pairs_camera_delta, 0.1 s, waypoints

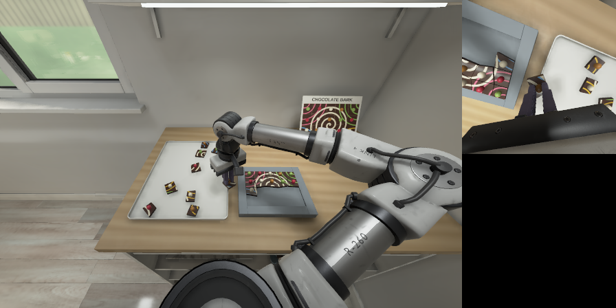R -9 93 563, -1 75 67, -84 36 -41, 13. Base. Head -8 42. Camera 533, 0 -74 -67

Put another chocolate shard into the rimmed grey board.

position x=+90 y=+9 z=-2 rotation rx=+0.1 ry=+22.8 rz=+20.2 grip=-4 | base forward=+0 left=+0 turn_left=+0.0 | head pan=+0.5 tilt=-0.1
